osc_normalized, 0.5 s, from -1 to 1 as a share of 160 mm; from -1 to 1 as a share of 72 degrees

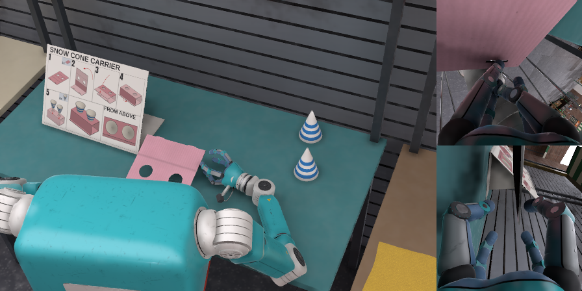R 506 -130 67, 48 88 6, 43 -29 85, 55, tips 0 -34 123, 35 0 123, 0 35 123, -35 0 123. L 206 21 13, -16 -53 -83, 77 -60 23, 0, tips 0 -21 112, 19 0 131, 0 -24 130, -18 0 131. Base. Camera -785 -452 1536, 67 15 -72, 15 -99 -7

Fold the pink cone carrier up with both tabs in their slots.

[0.060, 0.223, -0.020, 0.000, 0.000, 0.000, 0.12, 0.000, 0.000, 0.000, 0.000, 0.000, 0.000, 0.000, 0.000, 0.000, 0.000, 0.000, 0.000, 0.000, 0.000, 0.000, 0.000, 0.000, 0.000, 1.00, 0.000, 0.000, 0.000, -0.007, 0.000, -0.005, 0.000, 0.000, 0.000, 0.000, 0.000, 0.000, 0.000, 0.000, 0.000]
